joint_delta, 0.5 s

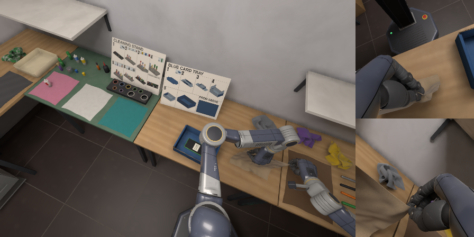R joints 58 83 -90 127 32 -70 70, 489 -156 192, 34 2 -94, 93 11 34, 0, tips 16 48 121, 22 56 125, 5 49 123, -12 49 122, -27 51 109. L joints 10 101 -90 74 106 -102 -102, 475 52 192, 45 23 -87, 87 12 48, 0, tips 12 -44 125, 22 -48 125, 3 -51 127, -13 -47 122, -28 -50 109. Torso joints 500. Base. Camera 61 334 1004, 48 15 -86, 37 -93 5

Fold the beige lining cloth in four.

R450468455374471573478500t501509496i498489495m500499499l500501500 L449458443372451525412501t505477491i497512494m502510495r500500500l500500500 B500500500
